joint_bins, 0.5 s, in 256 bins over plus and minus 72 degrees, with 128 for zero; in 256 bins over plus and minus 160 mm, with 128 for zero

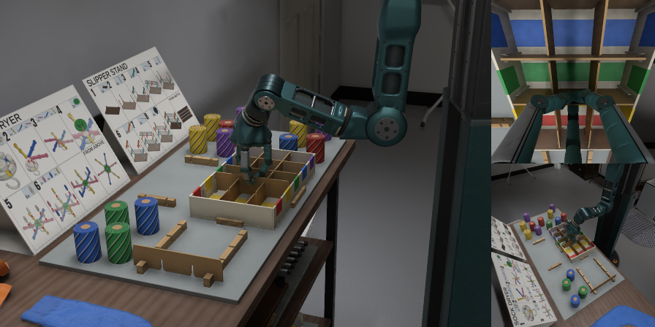R joints 4 -5 117 -27 -83 -138, 386 -69 66, 0 0 -100, -65 76 0, 0, tips 0 -6 151, 5 3 151, -9 5 152. Torso joints 718. Base. Camera 341 1418 729, 4 -92 -39, -100 -3 -2

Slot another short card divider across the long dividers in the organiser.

128 127 124 128 132 130 78 128 128 128 128 128 128 128 128 128 128 128 128 128
